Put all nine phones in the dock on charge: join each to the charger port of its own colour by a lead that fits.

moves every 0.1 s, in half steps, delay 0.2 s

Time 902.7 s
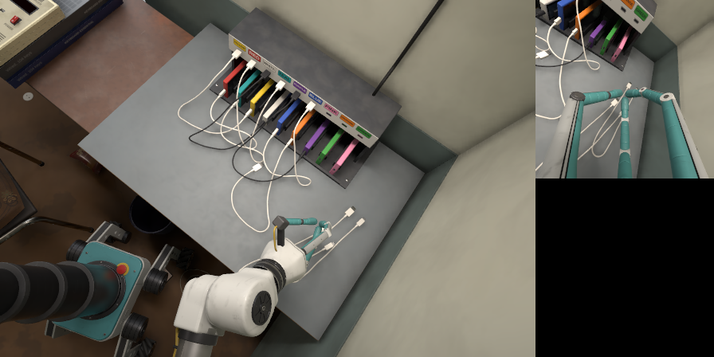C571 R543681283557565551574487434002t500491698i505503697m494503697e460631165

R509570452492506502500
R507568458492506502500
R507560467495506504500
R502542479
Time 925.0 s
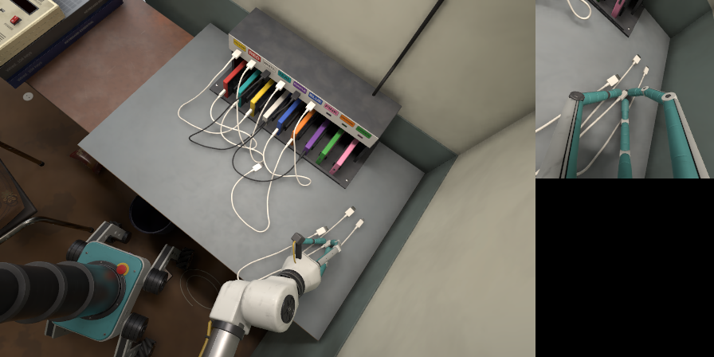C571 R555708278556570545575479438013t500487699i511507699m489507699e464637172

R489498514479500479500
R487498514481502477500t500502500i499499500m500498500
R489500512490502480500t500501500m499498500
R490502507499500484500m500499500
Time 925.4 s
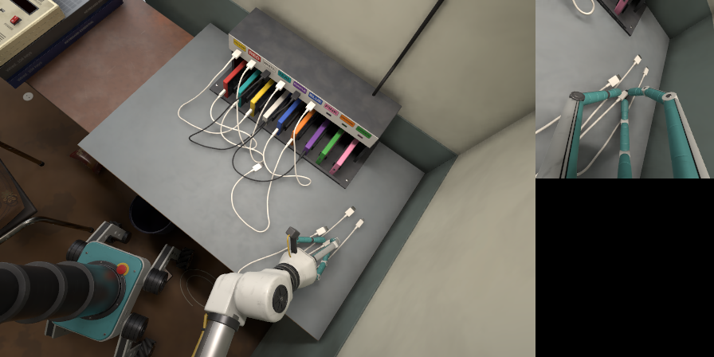C571 R555708279562568538573467440015t500486700i512507699m487506700e462641175

R492504502506500486500
R492506500509500487500m501500500
R494504500505500490500
Rt500499500
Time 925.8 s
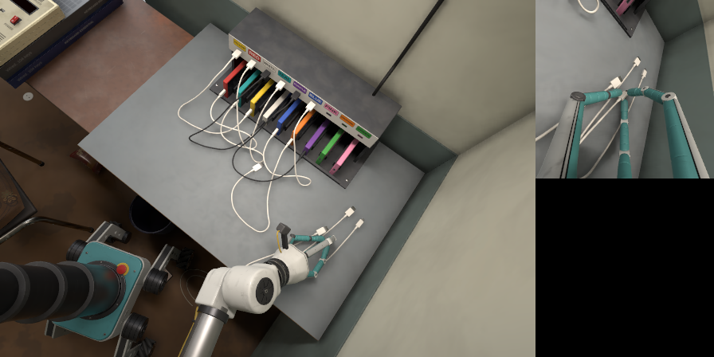C571 R554708279568562538569461440013t500488700i511506699m488506700e455647178

Rm501499500
hold
Rt500497500
hold
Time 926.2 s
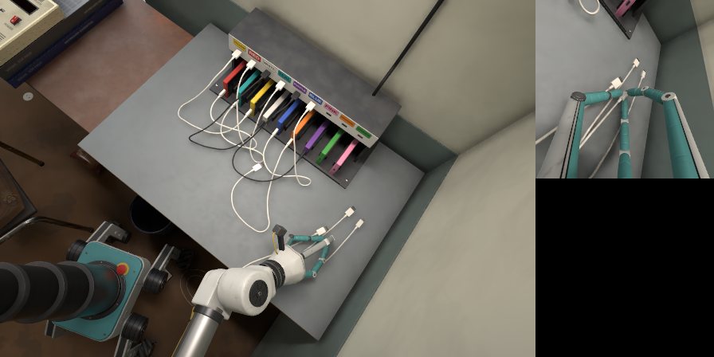C571 R554708280570560539569460439011t500489699i511506699m489506700e452649178

Rm500500499
Rt500497501
Rt500496501
hold
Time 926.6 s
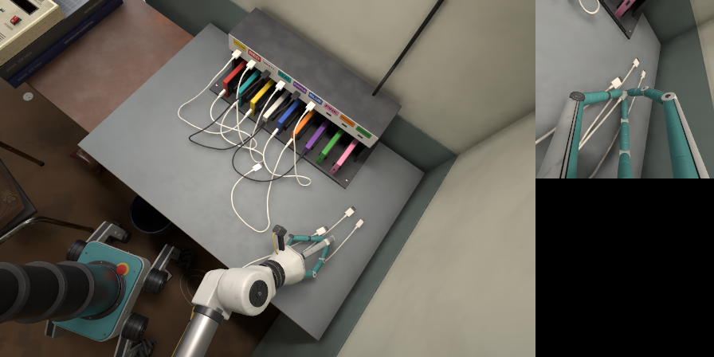C571 R554708280570560539569460439012t500488699i511506699m489506699e452649178

Rt500496502m500500501
hold
Rt500496502
hold
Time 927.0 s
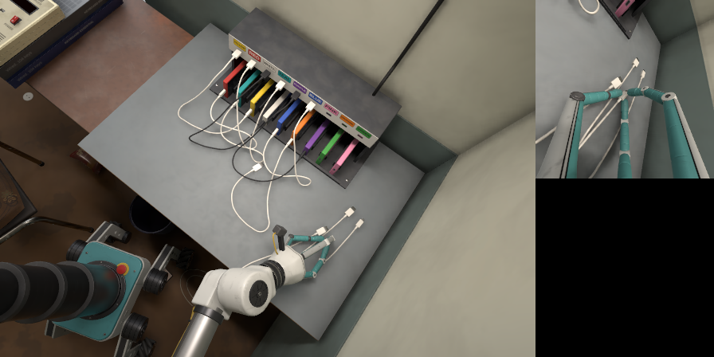C571 R554708279570560539568460439012t500488699i511506699m488506700e452649178

Rt500501501i498499500m503498500
Rt500505500i496498500m505497499
R498502501t500505500i496498500m506497500
Rt500501499i496498500m501500499e508496498
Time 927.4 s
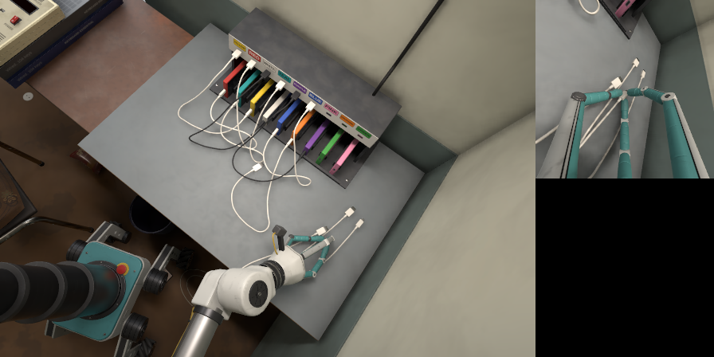C571 R554708280570560539569460439009t500489700i509505699m490505700e452649178

Ri496498500
Ri499500500
Rt500506499i495497498m507495498
Rt500510497i490495495m513492495
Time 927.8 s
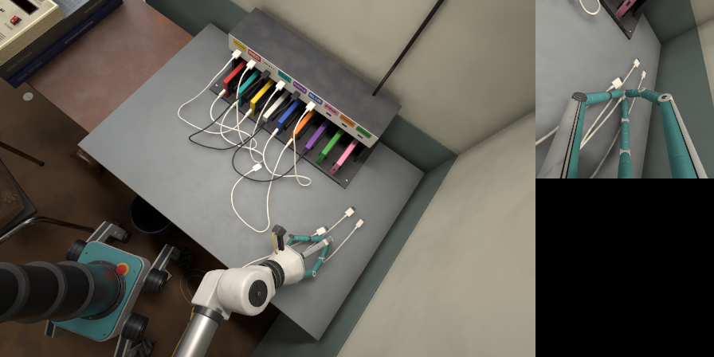C571 R554708280570560539569460439006t500490699i506504700m491506699e453649178

Ri490494495
hold
hold
hold
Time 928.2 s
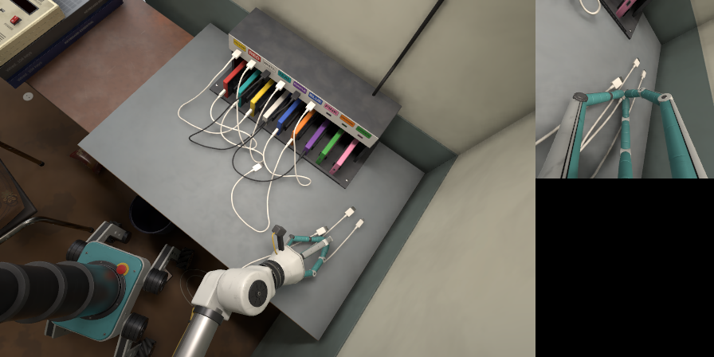C571 R554709280570560539569460439002t500492699i506502699m494506699e453648178

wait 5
R498496501
R498492501
R498484501
R498478501t500506498i494498498m507493497
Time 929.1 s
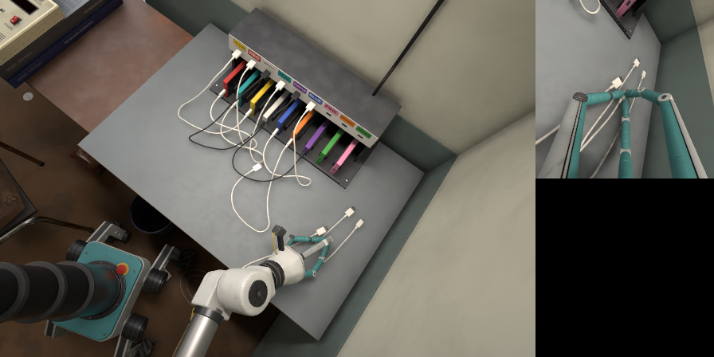C571 R554709280570560539569460439002t500492699i506502699m494506699e453648178

R498474501
R499472502
R499476502
R498482501
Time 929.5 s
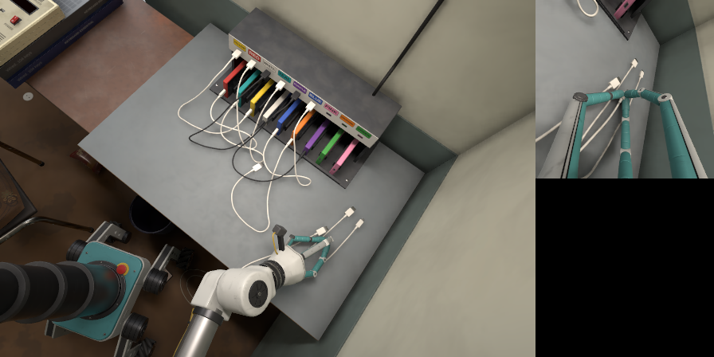C571 R554706279570560539569460439002t500492699i505502698m493506699e454647177

R498488501
hold
Ri494497498m509493497
R498498501
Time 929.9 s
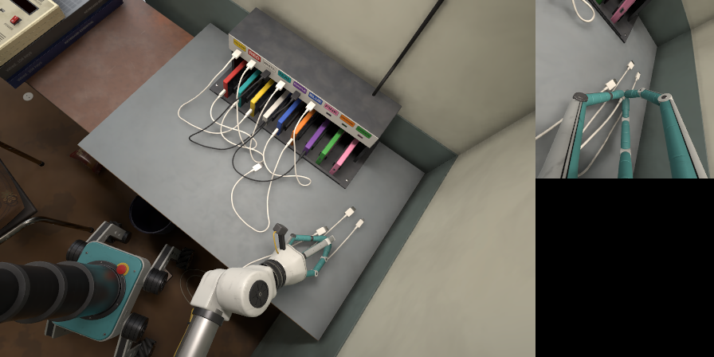C571 R554703279570560539569460439002t500492699i505502698m493506699e454646176

Rt500507498
Ri493496497m509493496
hold
hold
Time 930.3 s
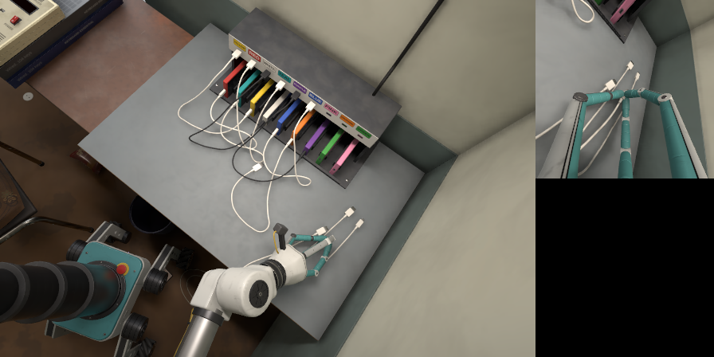C571 R554703279570560539569460439002t500492699i505502699m494506700e454646176

R499494511t500511496i488494495m514490493
R500488523501498498500t500514494i485492493m517488491e515500510
R502480541507494494500i484492493e513508517
R504476555509490489500i485492493m517487492e505518524
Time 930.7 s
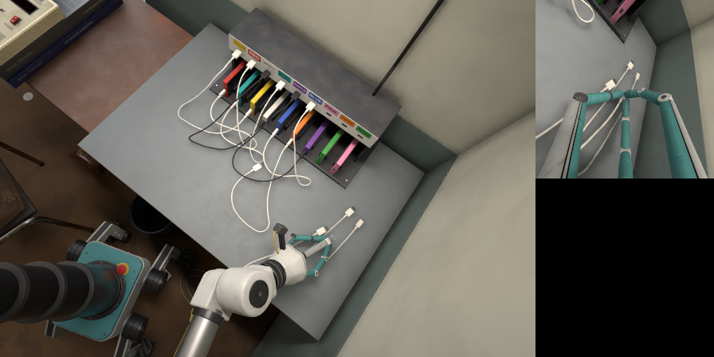C571 R554703280570560539569460439001t500492699i505502698m494506699e455646177

R502474564513486486500t500510496i489494495m513489494e496526528
R501476568514484483500e491532534
R500480571515484481500e487536539
R500486571515484481500m512488494e482540545
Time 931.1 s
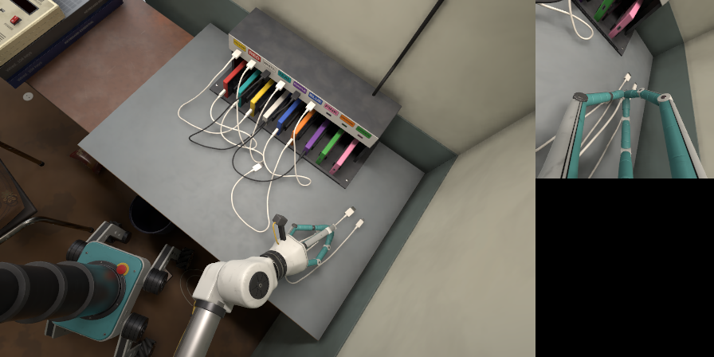C571 R555700287571555544569459441001t500493699i504502698m495506699e455649180

R499490573515484481500
R495492574516484483500
R490496574516484483500
R486500573514484483500
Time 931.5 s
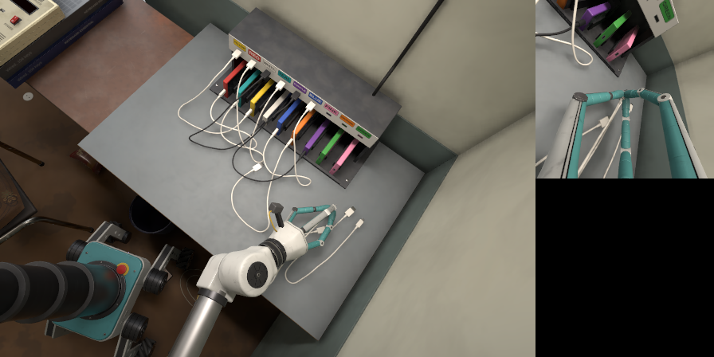C571 R555697299571544554570456443001t500492699i504501698m494506699e452655186

R482506572513484481500
R475510570513484481500
R465516565513486486500
R457518559509490489500
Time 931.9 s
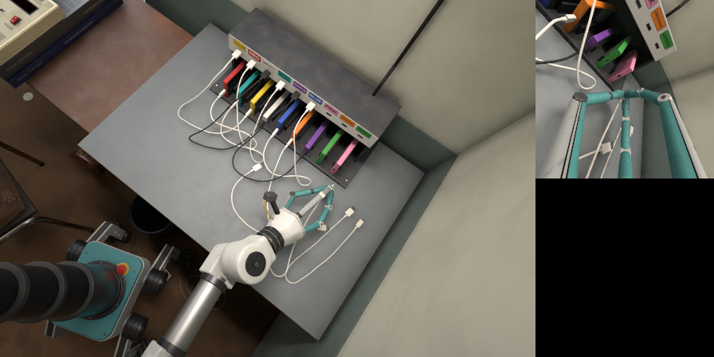C571 R554696311570533563570454446001t500492699i504501698m494506699e445663197

R456516548506494492500
R461514538
R472510527501498498500
R482506516m513490494
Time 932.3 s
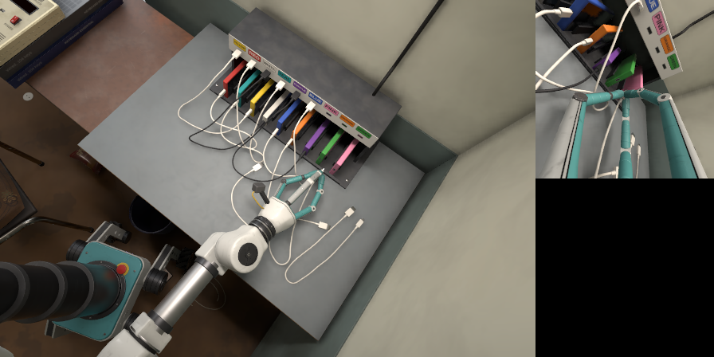C571 R548698322568524569570452448001t500492699i504501698m494506699e432671212

hold
hold
hold
hold
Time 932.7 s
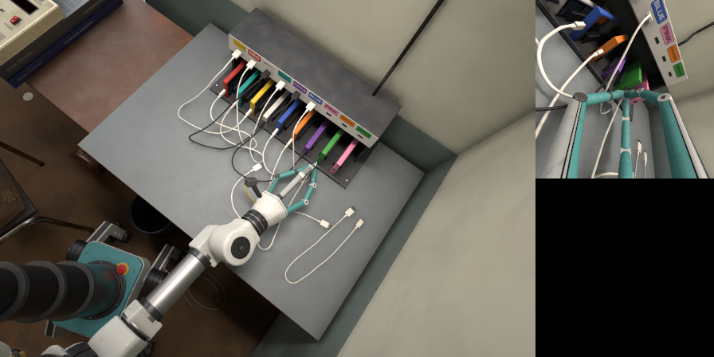C571 R545700325568523570570452448001t500492699i504501698m494506699e430672215

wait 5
R497496497
hold
hold
hold
hold
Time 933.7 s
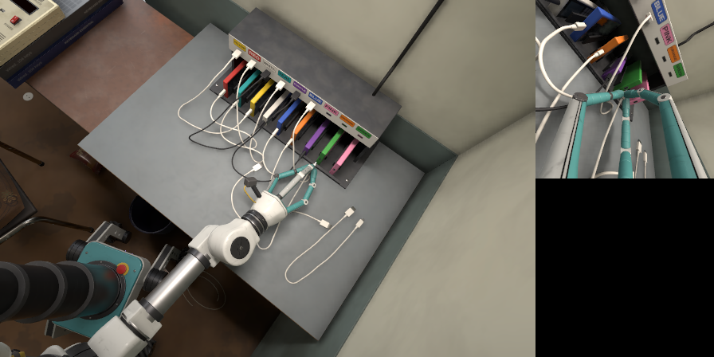C571 R545700325568523570570452448001t500492699i504501698m494506699e430672214

R501496502502502506500
R504496505505504509500
R504496507506506513500
R504498507506508515500
R505496509505506511500
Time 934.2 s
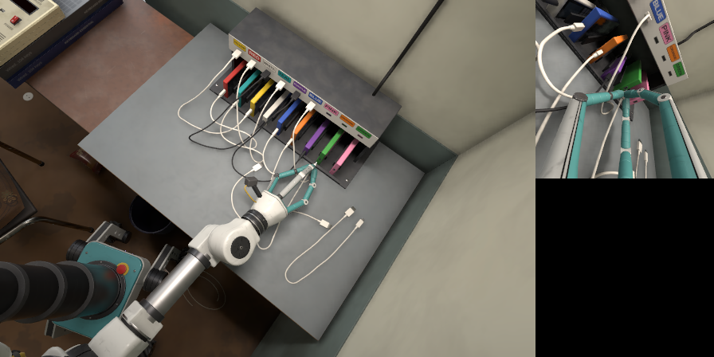C571 R546700325568524569571454446001t500492699i504501698m494506699e431672214

R505498509
R504498507
R504498505
R503498503
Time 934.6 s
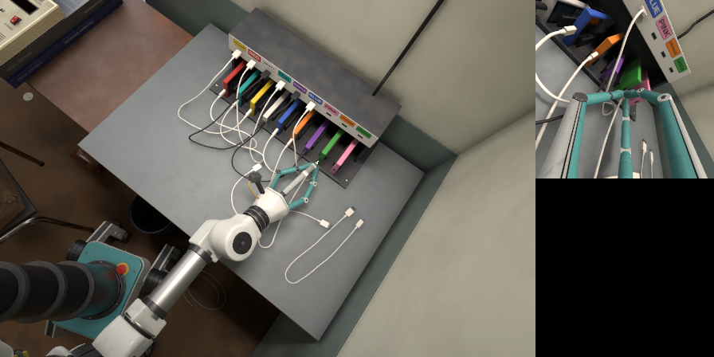C571 R547700327569526568572460443001t500492699i504501698m494506699e433672215

hold
hold
hold
hold
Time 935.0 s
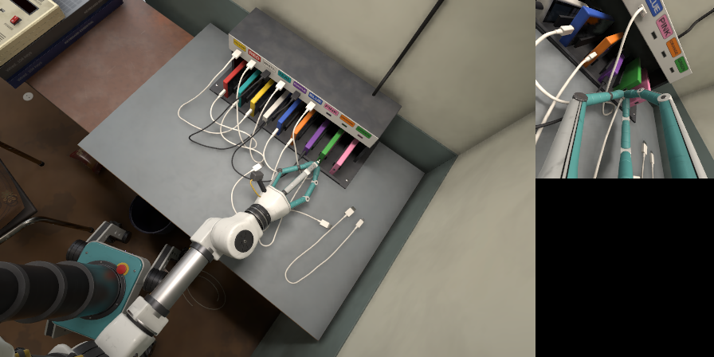C571 R547700327569526568572460443001t500492699i504501698m494506699e434672215

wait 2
R498498501
R496498501
hold
R498498501
R499498502e512498497
R501498502e517498493
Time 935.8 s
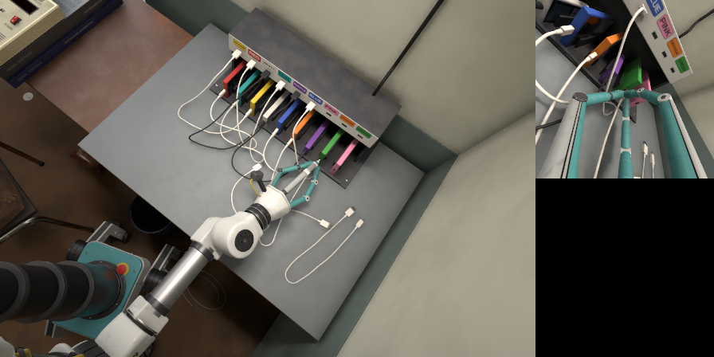C571 R547700328569526568572460443001t500492699i504501698m494506699e433672215

R501498502498500501500e524494489
R501498502497500503500e529492485
R501496504495500504500e538490480
R501494504493500504500e542488479
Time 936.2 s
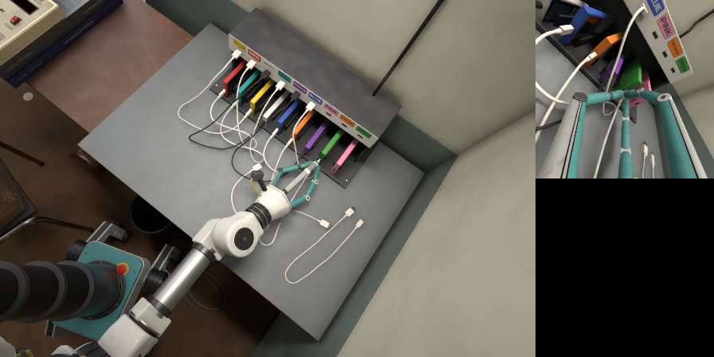C571 R548700328569527568572460443001t500492699i504501698m494506699e436671214

R501496504495500504500
hold
Rt500513496i487493495m515488493
Rt500514495i485492493m517487492
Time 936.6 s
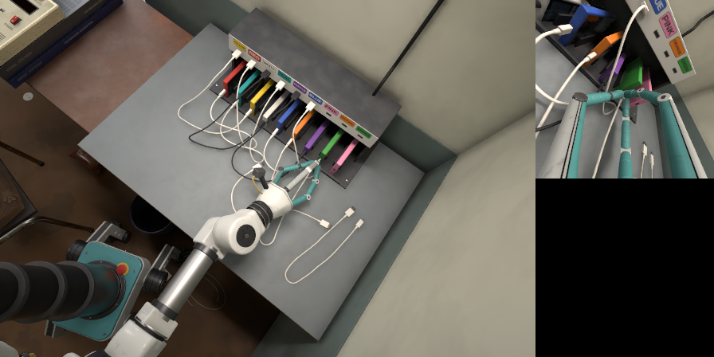C571 R548700328568530567573460444001t500492699i504501698m494506699e440670211

Rt500516494i483491492m519486490
hold
hold
R501496502497500503500
R501494504493500504500
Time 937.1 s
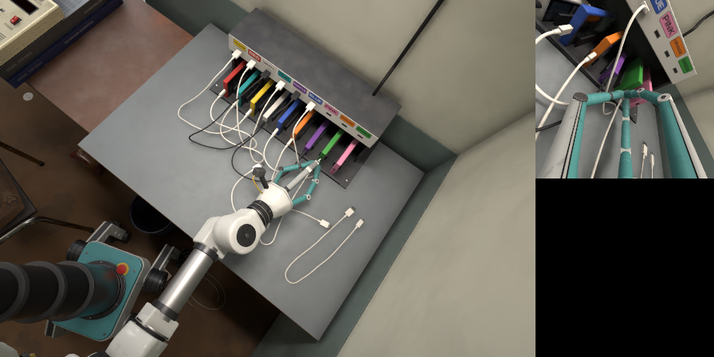C571 R548700328568531567573460444000t500493699i504501698m495506699e441670211

R502494506492500507500
R502496506492500507500
R502496506493500506500
R502496506493498504500
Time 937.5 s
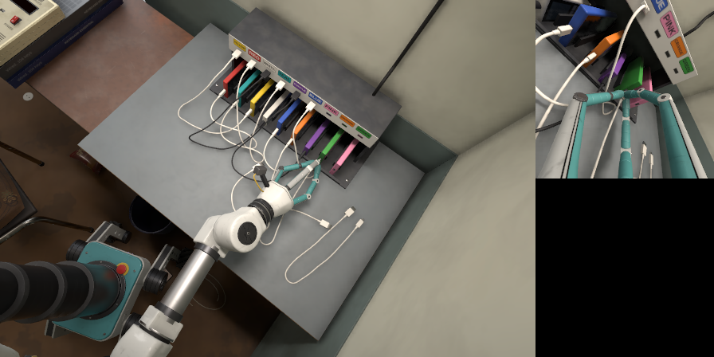C571 R548700328567534566574460445000t500493699i504501698m495506699e447667208

R502496506495500504500
R502496508495500504500
hold
R502496506
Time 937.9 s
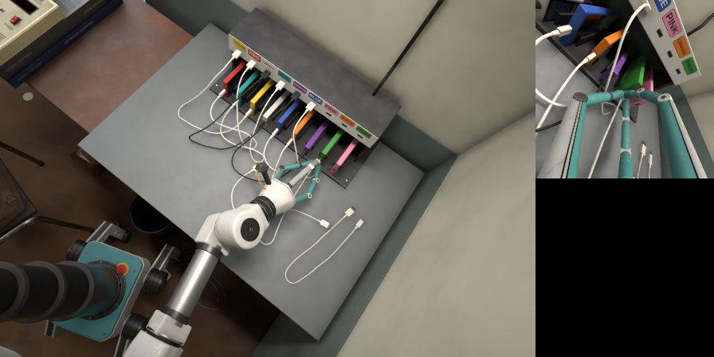C571 R548700329566538565575460447000t500493699i504501698m495506699e452665206

hold
hold
hold
R502498506498500501500
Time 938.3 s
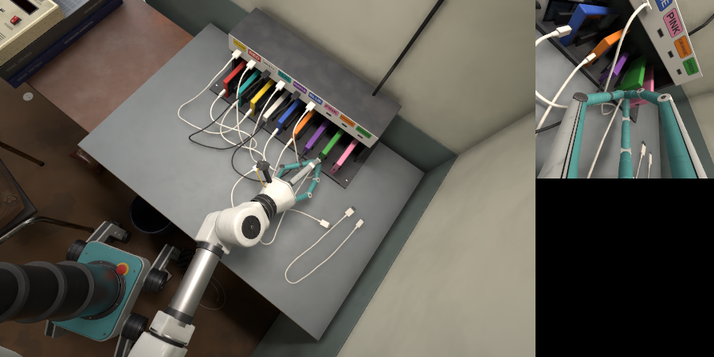C571 R548699329566540564575461447000t500493699i503501697m495506699e453665206

R504498507
R505496509
R505496509498500501500
R505498511
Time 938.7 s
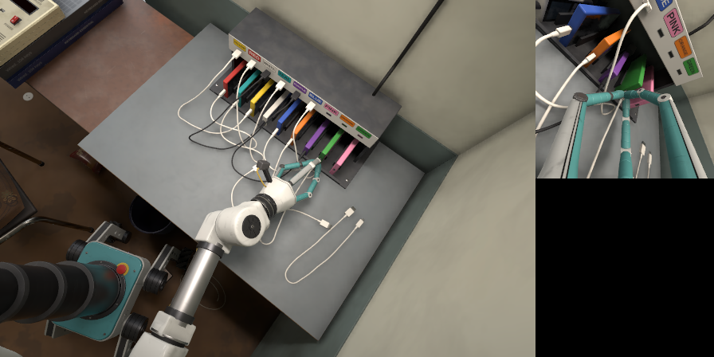C571 R548699329566540564575460447000t500493698i503501697m495506699e454665206

R505498511499498502500
hold
hold
R504500507500500500500
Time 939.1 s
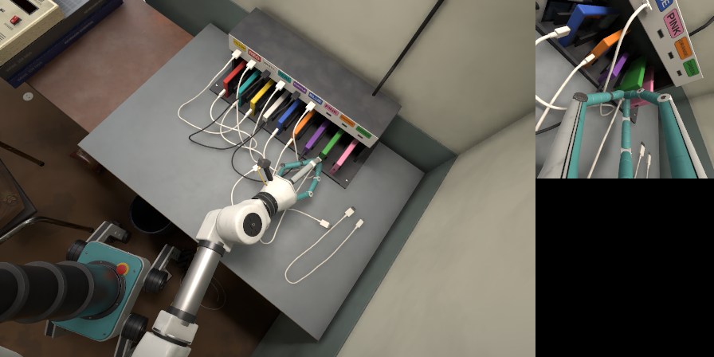C571 R549699329565541564576460448000t500493698i502501697m495507699e456664206

hold
hold
hold
R504500505
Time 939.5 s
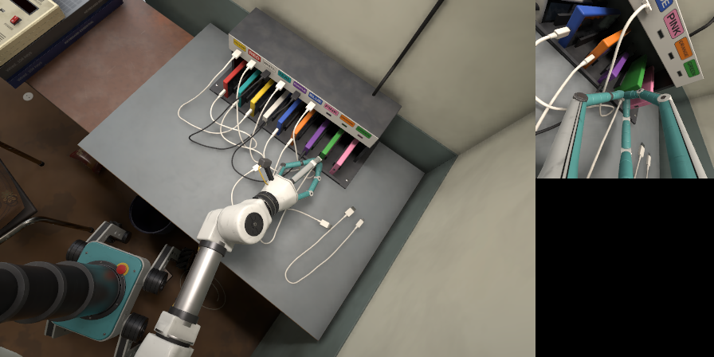C571 R549699330565542564576460448000t500493698i502501697m495507699e457664206

R501500504498500501500
R501498502
R498498501
Rt500514495i486492494m518486491
R498498501i486493494m517486491
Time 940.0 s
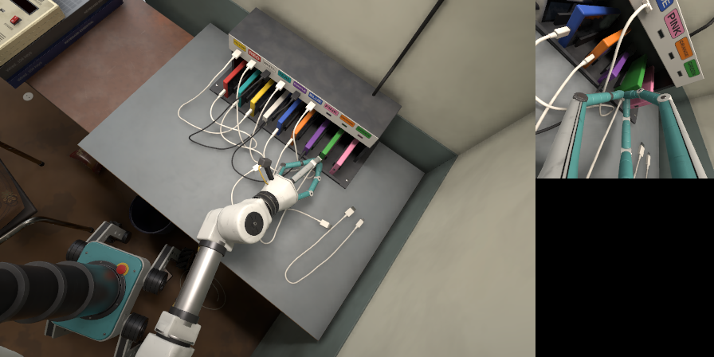C571 R549699329565542563576460449000t500493698i502501697m495507699e457663205

Rt500508497i492496497m511490494
Rt500497500i504503501m498497499
Rt500489501i512508502m490502500
Rt500489501i514509502m489502500
Rt500491501i510506502m490503501
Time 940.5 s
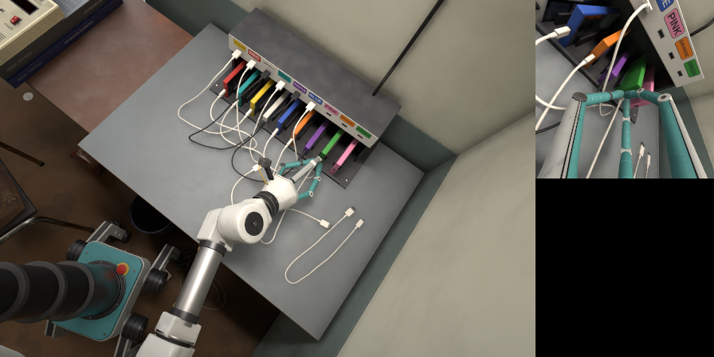C571 R549699329565542563576460449003t500491698i504502697m494507699e457663205

Rt500498501i503502501m496501501
Rm500500501
R498496499502500499500t500501500i501500501m501500500
R494498493503496495500i502501501
R492502486505492490500
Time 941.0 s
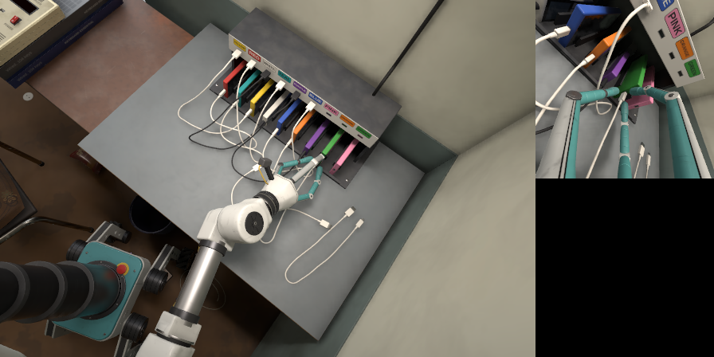C571 R549699330565542563576460449024t500481700i515509699m483509700e457663205

R486508475508484485500
R482514468511480480500
R480516466511478480500i500499499
R481514470511480480500
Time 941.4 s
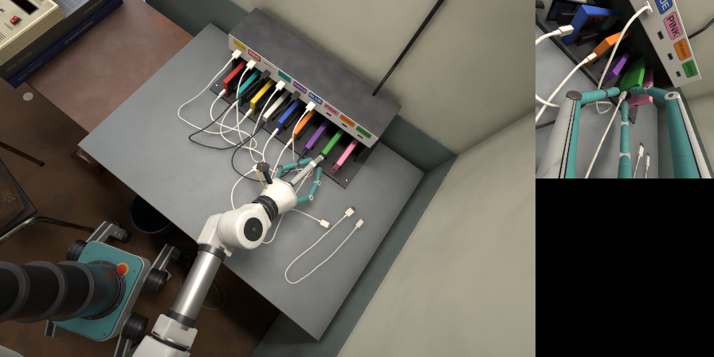C571 R548699328564537568576458451024t500482700i516510700m484509700e451665203

R485512477508486485500
R490508486505492490500
R494502493503496495500
hold
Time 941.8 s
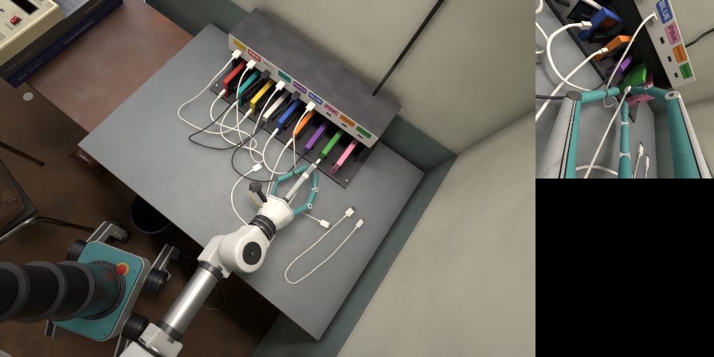C571 R545701324560527576577453457024t500482700i516509699m484509700e441667204

hold
hold
hold
hold
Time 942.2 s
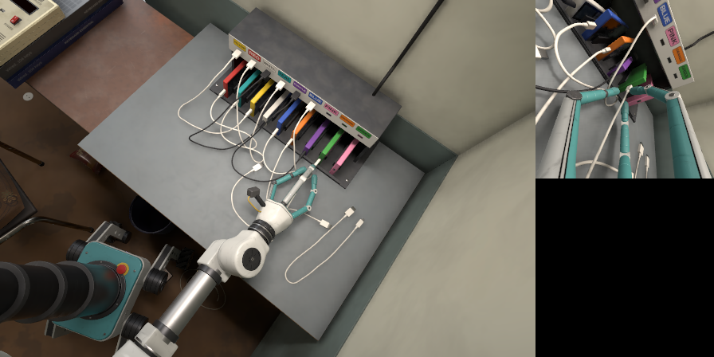C571 R545702323559526576577452457024t500482700i516509699m484509700e440667204

hold
R499496502t500501500i499500500m501499500
R501496504t500506498i493497498m507496498
R502496506t500503500i499500500m502499500
R501496504t500503499i497498499m504498499
Rt500509497i490494496m511494496
Rt500499501i500500501m499501501
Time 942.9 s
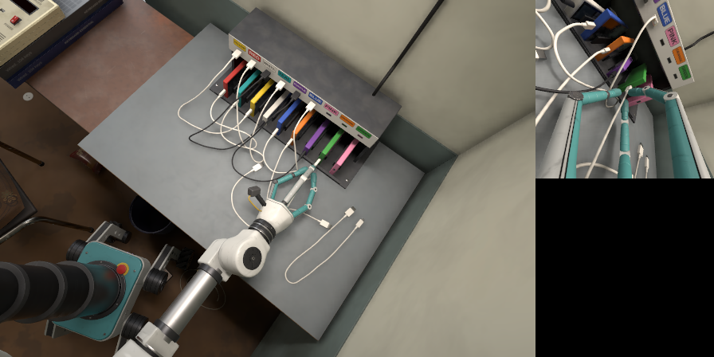C571 R545701324559526576577452457016t500486699i513508698m488507699e440667204

Rt500498502i503502502m498501502
Rt500500502i501501503m499501503
hold
Rt500504500i496498500
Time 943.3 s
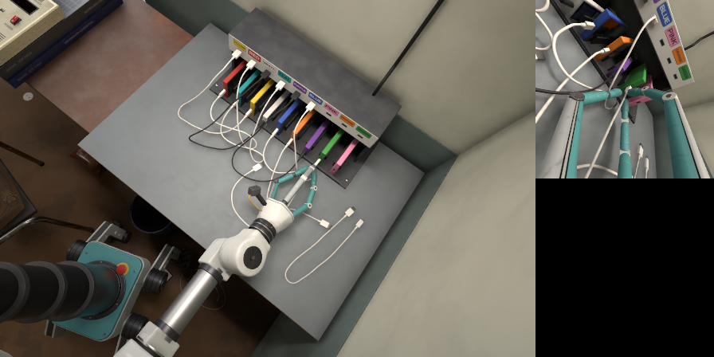C571 R545701324559526576577452457012t500488700i512507699m490506700e441667204

Rt500504499i496497498m505497498
Rt500501500i499499500m500500499
Rt500499500m499500500
Ri499500501
hold
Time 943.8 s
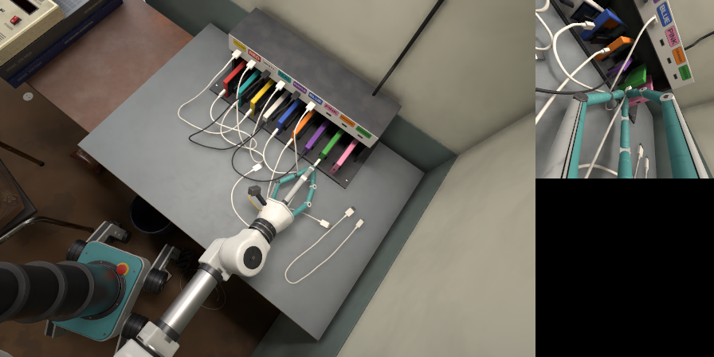C571 R545701324559526576577452457003t500493699i508505699m494504699e441667204

hold
hold
R501496502
R501496504
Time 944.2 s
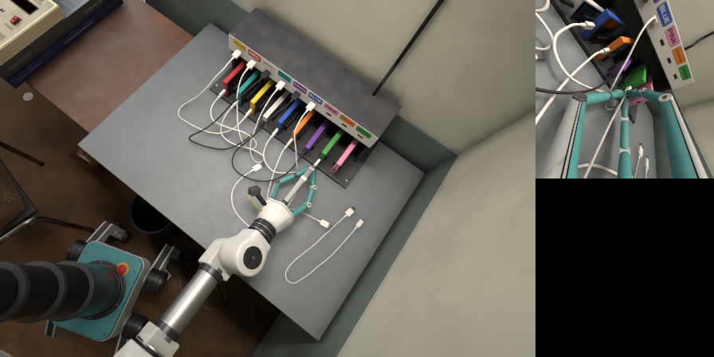C571 R545701324559526576577452457005t500491699i507505700m493504699e441667204

R502494506
R502496508
R504496507
R505498509
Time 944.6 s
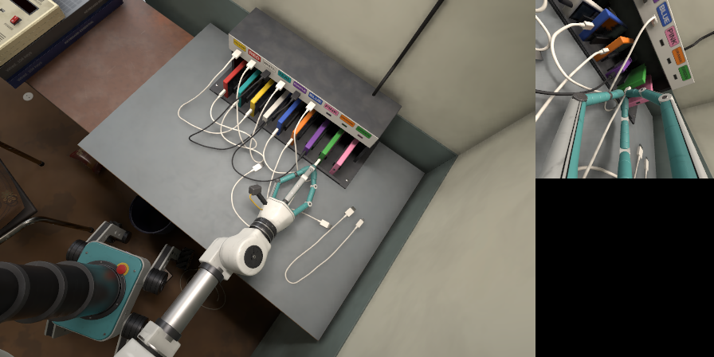C571 R546701325559526576577452457005t500491699i507505700m493504699e441667204

R505498509
R505496509t500502500i497498500m502499500
R505496511t500505500i500499500m504498500
R506498513t500501500m501500500
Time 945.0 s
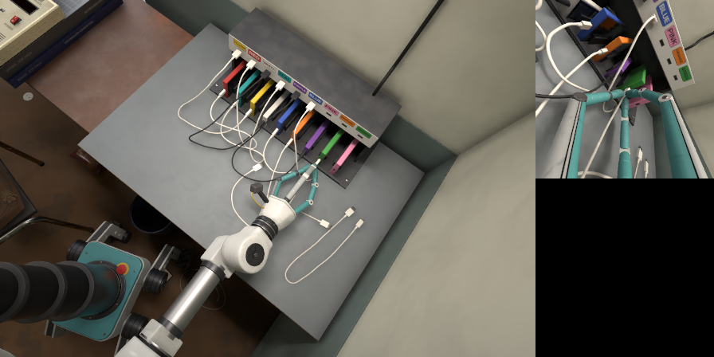C571 R546701326559526576577452457004t500491699i506504699m492504700e442668205

R508498512t500508497i492495497m510494496
R508498512t500514494i484490494m518489491
R506498513t500519492i479488490m524486488
Rt500512495i486492494m517490492
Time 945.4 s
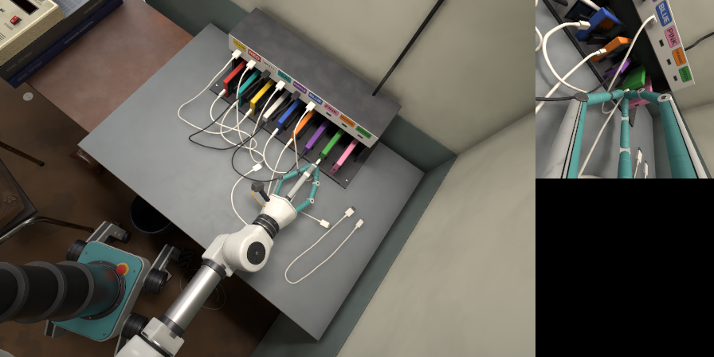C571 R547700327559526576576452457000t500494699i502501697m495504699e444668206

R506500513i487492495
Rt500513495i486491494m518489492
Rt500509497i491494497m513492495
Rt500506499i495497499m509495497
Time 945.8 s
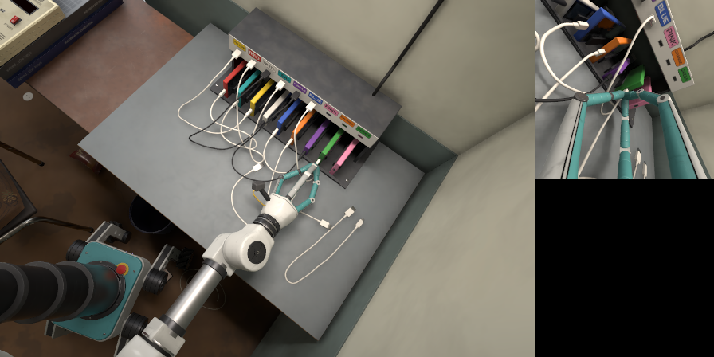C571 R547700327559526576576452457000t500494698i501501697m494503699e444667206

hold
Rt500500501i501499501m503498499
Rt500505498i495496498m509494496
hold
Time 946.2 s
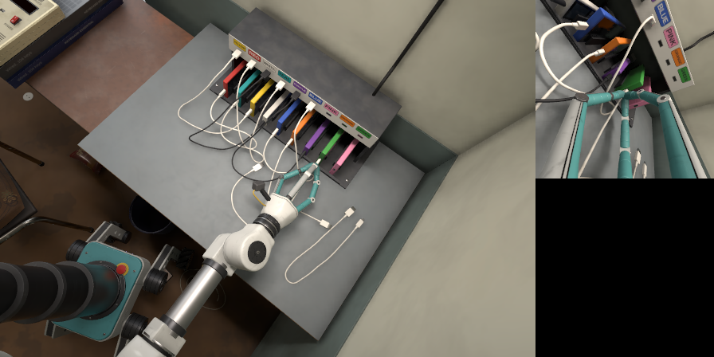C571 R547700327559526576577452457000t500493699i502502698m495504699e444667206

hold
Rm509494497
R503502510
R499500504
R496500499
R493500496
R492500494
hold
